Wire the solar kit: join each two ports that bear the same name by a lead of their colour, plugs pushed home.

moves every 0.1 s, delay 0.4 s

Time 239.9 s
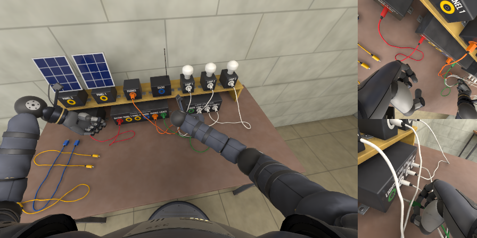C552 R521656370493591541599500517001t519535606i519557608m506546563r490543556l478542551e560611293 L423616337597525499524406476007t517469606i518437608m506456574r490459566l479461559e384605254 E500553

R500499502496503499500
R499498504492506498500
R498498505490507498500
R498498505491507498500
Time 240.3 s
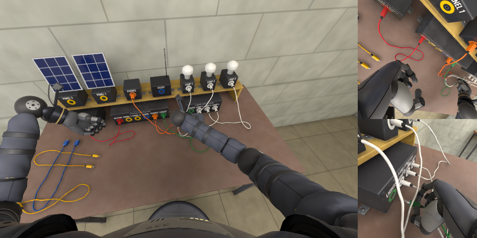C552 R521656370493591542599500517001t518535606i521557608m506546562r490544555l478543550e560611293 L423616337597525498524406476007t517469606i518437608m506456574r490459566l479461559e383605255 E500553

R499498504493505499500t500510495i500489494m500500501l500499501
R499499503496503500500
hold
R500499501
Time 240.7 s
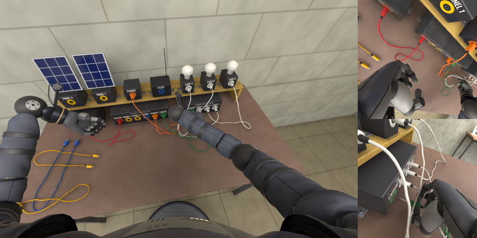C552 R521656371498595531600499509001t518535606i521557608m506546562r490544555l478543550e552607298 L423616337597525499524406476007t517469606i518437608m506456574r490459566l479461559e384605254 E500553

hold
hold
hold
R501501500502498500500
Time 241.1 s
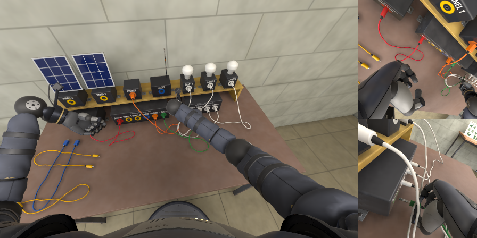C552 R520655372500596527600499505001t517535606i519556608m506546563r490544555l478542551e549605299 L423616337597525499524406476007t517469606i518437608m506456574r490459566l479461559e383605255 E500553

R501501500504496500500
R501501500504495501500
R500500501503496501500
R500500504
